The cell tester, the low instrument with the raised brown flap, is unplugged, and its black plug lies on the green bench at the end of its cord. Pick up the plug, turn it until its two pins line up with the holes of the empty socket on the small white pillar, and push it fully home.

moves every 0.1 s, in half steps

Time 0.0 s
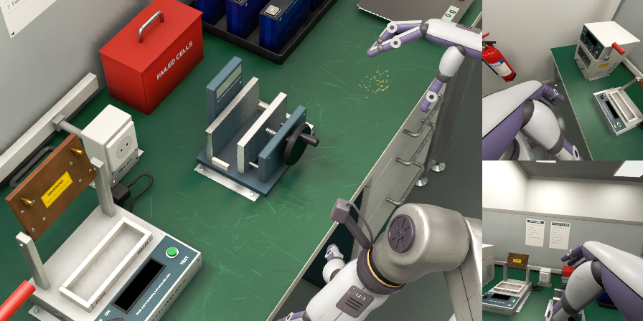C552 R564742479436574481433459562106t516488636i528615637m506616638r482616634 L522750383479578560550456574105t517512636i528385637m505384638r482384634

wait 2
Rr501490502
Rr504459498
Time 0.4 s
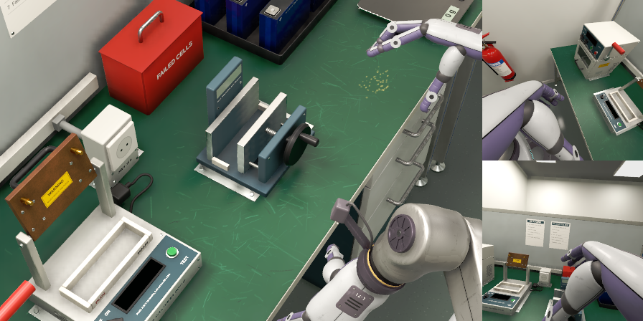C552 R564742479436574481433459562106t516488636i528615637m505616638r482615634 L522750383479578560550456574105t517512636i528385637m505384638r482384634

Rr506432479
Rr505434459
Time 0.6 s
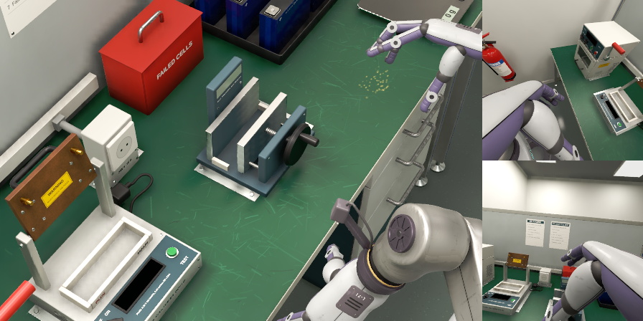C552 R564742479436574481433459562106t516488636i528615637m505616638r486572631 L522750383479578560550456574105t517512636i528385637m506384638r482384634

Rr503461465
Rr501484475
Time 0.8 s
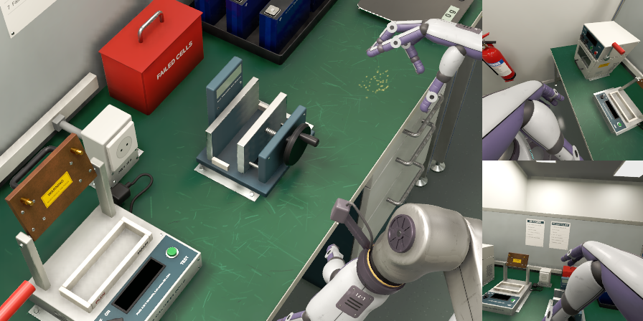C552 R564742479436574481433459562106t516488636i528615637m506616638r489540606 L522750383479578560550456574105t517512636i528385637m505384638r482384634

Rr500495488
Rr500497493
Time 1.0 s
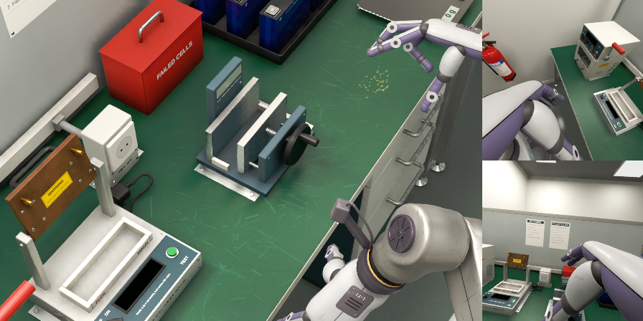C552 R564742479436574481433459562106t517488636i528615637m506616638r489532593 L522750383479578560550456574105t517512636i528385637m505384638r482384634

R488502504503498499500t500506501i499494501m500494500
R472508510504494495500t500511501i499489501m500488500
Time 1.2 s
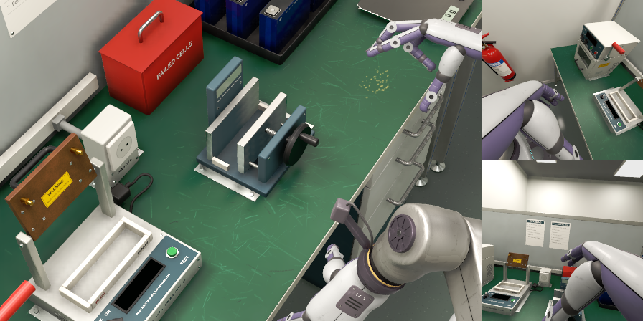C552 R563742479436575481433459561106t517489636i528613638m506614638r489531589 L522750383479578560550456574105t517512636i528385637m505384638r482384634

R457514515507490492500t500512501i499488500m500488500
R449518521509486490500t500512500i499490499m500488500
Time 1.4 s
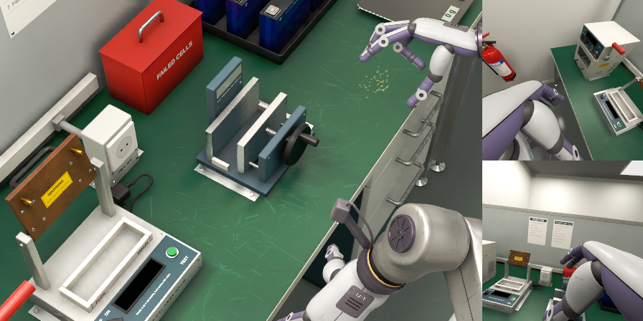C552 R560743480439576480430459559094t517496637i528606639m506607638r489530589 L522750383479578560550456575105t517512636i528385637m506384638r482384634

R446522524511484491500t500511500i499490500m500488500
R446524524511486493500t500511500i499488500m500488500
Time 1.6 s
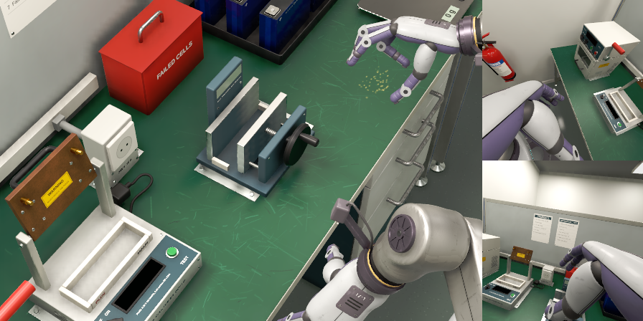C552 R553746483443580480425460552076t517505637i527598638m505598638r489530589 L522750383479578560550456575105t517512636i528385637m506384638r482384634

R447526521512486496500t500506500i500496500m500497500r500500499
R443530521514484496500t501521498i499489499m500491498r500499496
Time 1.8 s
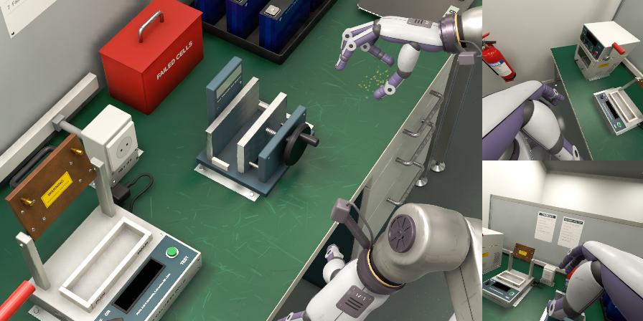C552 R547749486446582480421459547065t517511637i526592638m505592638r489530588 L522750383479578560550456575105t517512636i528385637m506384638r482384634

R438530522513484498500t500502500i500497500m500497500r500501500
R432532520514484502500t500507499i500494499m500493499r500501500
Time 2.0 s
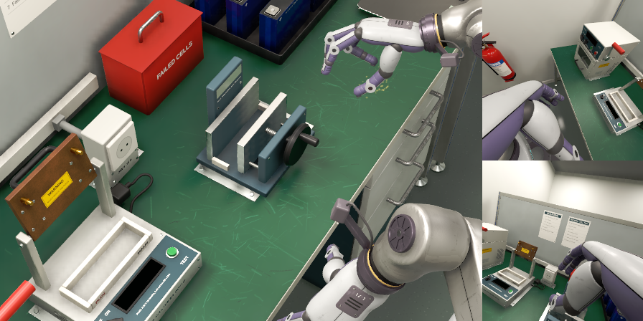C552 R542751487447583481419458541052t517520636i526588638m505589637r489530586 L522750383479578560550456575105t517512636i528385637m506384638r482384634

R424538519516486503500t499493500i500502500m500501500r500501502
R415544521515490505500m500501500r500500501
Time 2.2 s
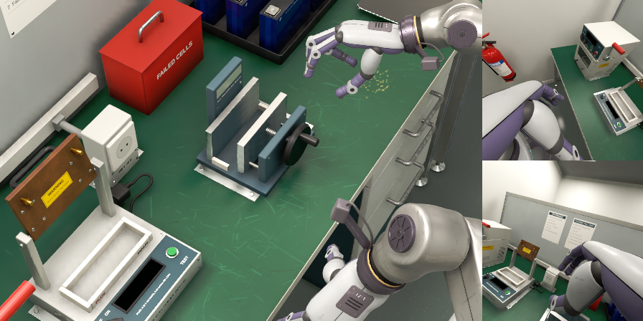C552 R532756490448583483417455533051t517519636i526586637m505587637r489531587 L522750383479578560550456575105t517512636i528385637m506384638r482384634

R411550521515494505500
R411556521515498505500
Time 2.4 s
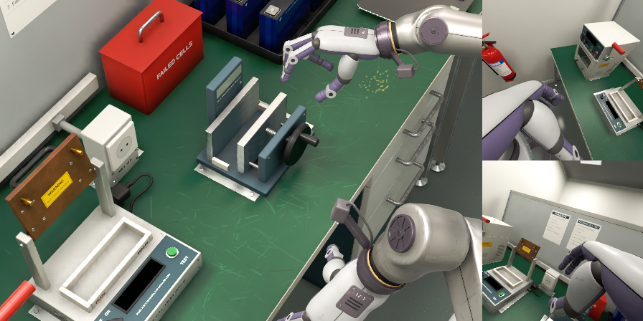C552 R523762493447583486417452528057t516514636i526588638m506588637r489531588 L522750383479578560550456575105t517512636i528385637m506384638r482384634

R412562519513504504500
R415564514511508504500
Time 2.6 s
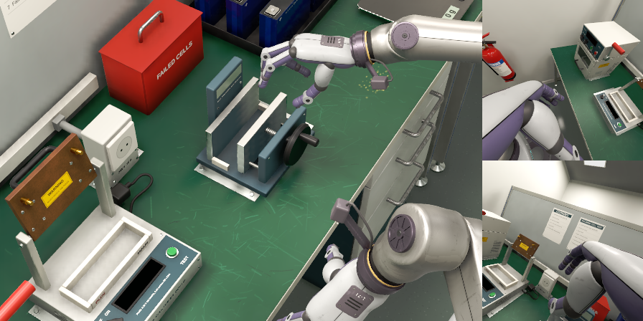C552 R513768495445583490418449526058t516514636i526589638m505588637r489531588 L522750383479578560550456575105t517512636i528385637m506384638r482384634

R413566507511510504500
R415566502510512503500
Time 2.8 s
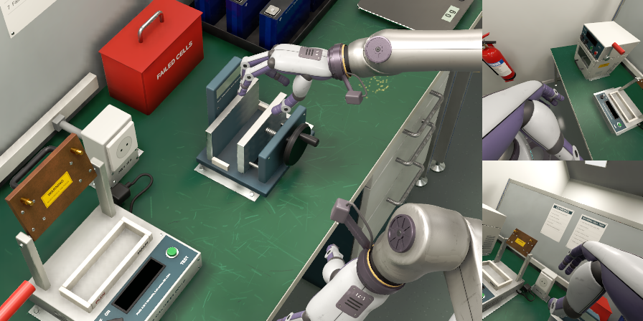C552 R506774496445583494419448527058t516514636i526589638m506588637r489531588 L522750383479578560550456575105t517512636i528385637m506384638r482384634

R413566495509514505500
R413564488510514508500
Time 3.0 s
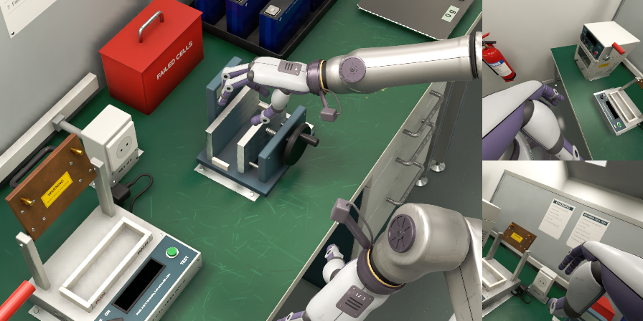C552 R494783497443582501422445529058t516514636i526589638m506588637r489531588 L522750383479578560550456575105t517512636i528385637m505384638r482384634

R414562480511516506500
R411562475509516505500
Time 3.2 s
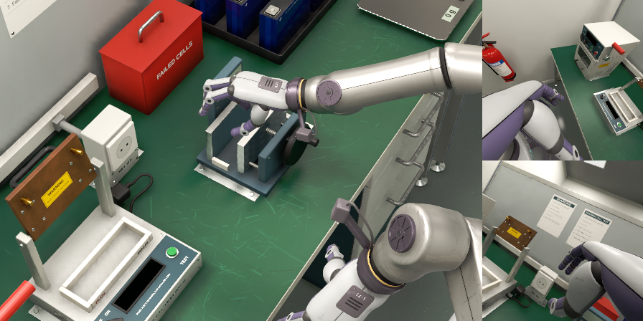C552 R485790495442581508424443532058t516514636i526589638m506588637r489531588 L522750383479578560550456575105t517512636i528385637m505384638r482384634

R413562478510518503500
R412568480511518499500
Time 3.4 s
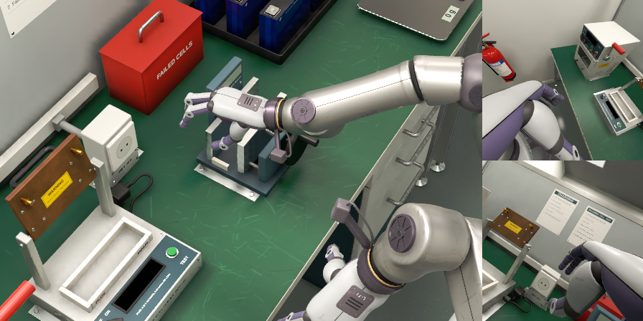C552 R476797493442580514427441535058t516514636i526589638m505588637r489531588 L522750383479578559550456575105t517512636i528385637m506384638r482384634

R419566484511520493500
R424566488510520489500
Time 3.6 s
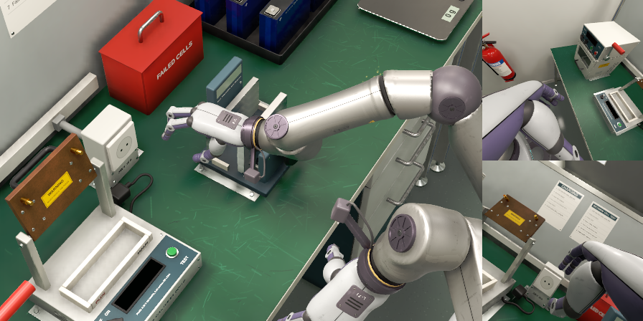C552 R469803492444581520428441536058t516514636i526589638m505588637r489531588 L522750383479578559550456575105t517512636i528385637m505384638r482384634

R433558493507516485500
R439552493503512484500
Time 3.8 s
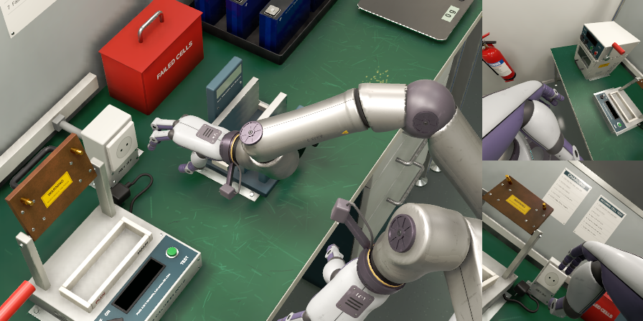C552 R460811491452583527427445541058t516514636i526589638m505588637r489531588 L522750383479578559550456575105t517512636i528385637m505384638r482384634

R442544491501510484500
R446538493499508485500
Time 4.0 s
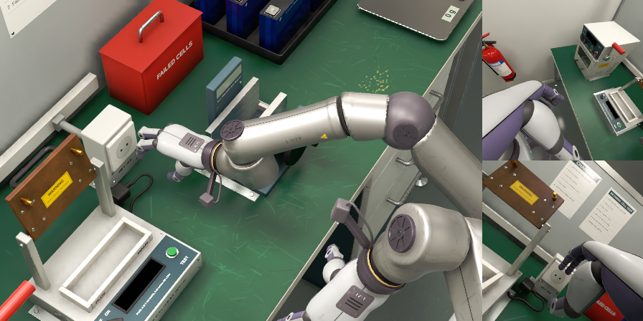C552 R455816490457585529426448543058t516514636i526589638m505588637r489531588 L522750383479578559550456575105t517512636i528385637m505384638r482384634

R447534493498506487500
R449530496498504487500
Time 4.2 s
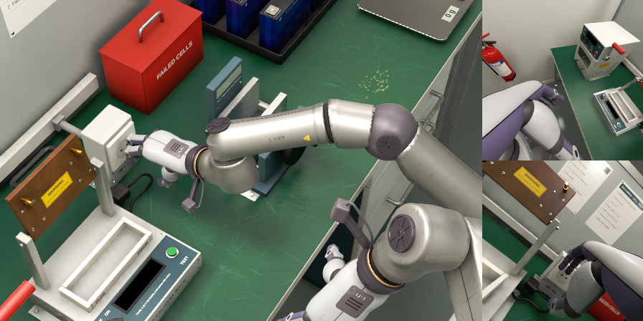C552 R449821489464588530424454546058t516514636i526589638m505588637r489531588 L522750383479578560550456575105t517512636i528385637m505384638r482384634

R451526495496502486500
R454526498494502485500
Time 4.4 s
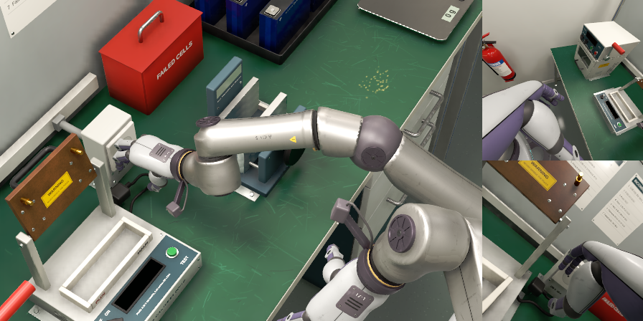C552 R443824489470591529422459547058t516514636i526589638m505588637r489531588 L522750383479578560550456575105t517512636i528385637m506384638r482384634

R463522498496502488500
R473520498495500490500
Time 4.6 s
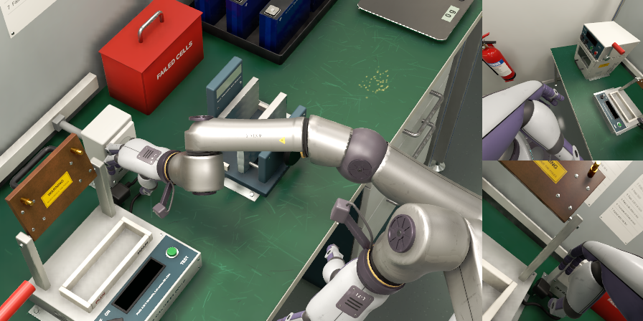C552 R439827488475593527420464549058t516514636i526589638m505588637r489531588 L522750383479578560550456575105t517512636i528385637m506384638r482384634

R484512497496498494500
hold
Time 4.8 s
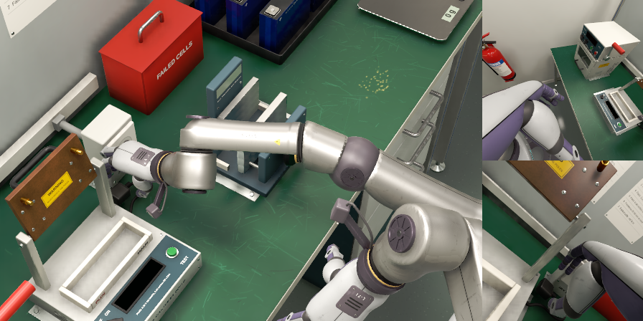C552 R438828488478594525419468549058t516514636i526589638m506588637r489531588 L522750383479578560550456575105t517512636i528385637m506384638r482384634

hold
hold
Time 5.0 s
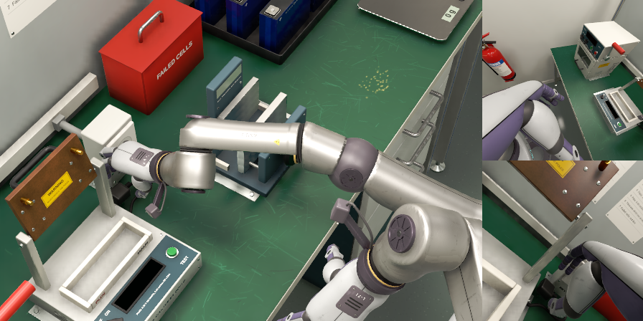C552 R437828488477594525419468549058t516514636i526589638m505588637r489531588 L522750383479578560550456574105t517512636i528385637m506384638r482384634

R498502499
R492516504503496499500
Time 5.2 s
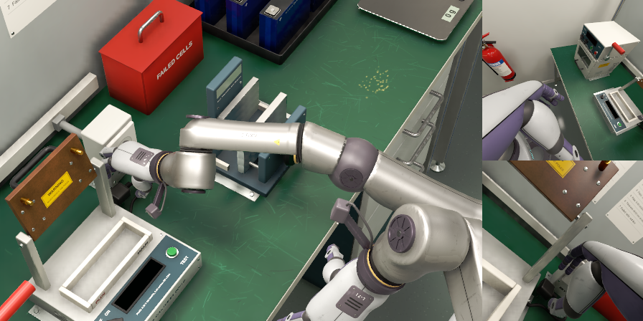C552 R437828488477594525419467549058t516514636i526589638m505588637r489531588 L522750383479578560550456574105t517512636i528385637m505384638r482384634

R485534506505494497500
R482542509508494496500
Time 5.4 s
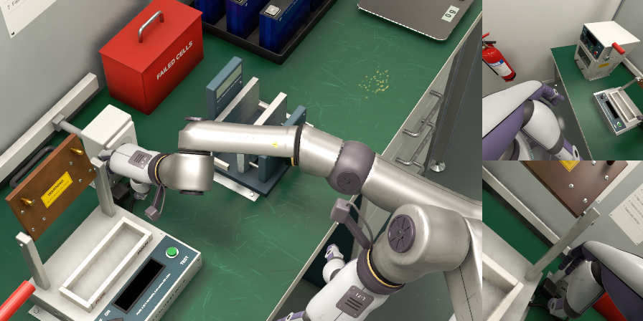C552 R436831488477594526418467547058t516514636i526589638m506588637r489531588 L522750383479578560550456574105t517512636i528385637m506384638r482384634

R483540507507494498500
R487538506503496499500
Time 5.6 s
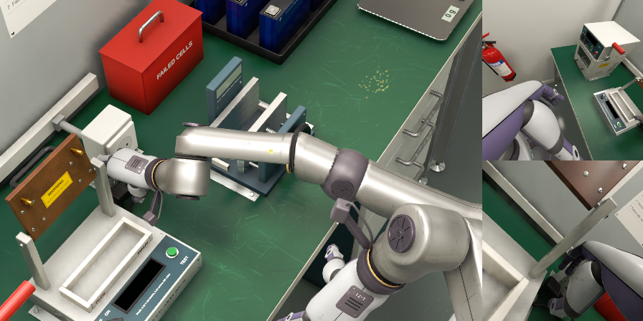C552 R434836489478593528416467544058t516514636i526589638m505588637r489531588 L522750383479578560550456575105t517512636i528385637m506384638r482384634

R492536506
R497528503
